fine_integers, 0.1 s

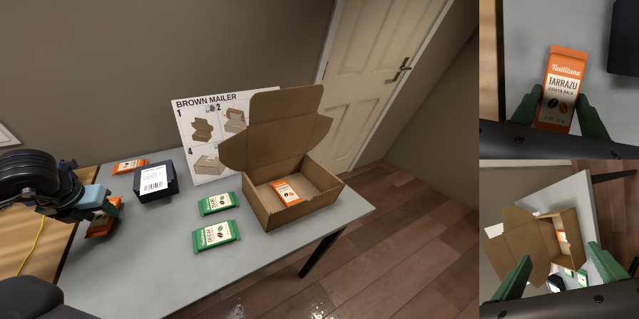R 450 -294 287, 57 42 -71, -59 -40 -70, 80. L 376 448 44, 21 10 -97, 45 -89 0, 49. Base. Camera 226 21 444, 75 19 -63, 24 -97 0
45037,-29353,28733,-21281,11174,-4378,8004,37554,44838,4444,-29881,-7046,-3605,4894,0,0,0

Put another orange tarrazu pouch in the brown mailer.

45021,-29372,28738,-21278,11172,-4379,8004,37603,43397,9143,-29801,-7011,-3594,4341,-31,9,0
